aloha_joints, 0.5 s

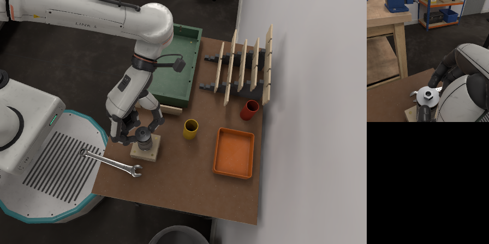R joints -35 21 94 -77 119 135, 556 117 126, 40 -30 -87, -57 -82 2, 21, tips 23 36 155, 24 94 156, 9 62 96, -14 58 86, -31 57 78. Torso joints 390. Camera 701 -68 772, -8 39 -92, 93 36 7
[-0.604, 0.363, 1.641, -1.337, 2.075, 2.362, 0.15, 0.023, 0.036, 0.155, 0.024, 0.094, 0.156, 0.009, 0.062, 0.096, -0.014, 0.058, 0.086, -0.031, 0.057, 0.078, 0.390]

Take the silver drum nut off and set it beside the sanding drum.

[-0.605, 0.356, 1.626, -1.356, 2.105, 2.332, 0.05, 0.024, 0.039, 0.154, 0.025, 0.090, 0.155, 0.009, 0.063, 0.093, -0.014, 0.060, 0.083, -0.031, 0.058, 0.075, 0.390]
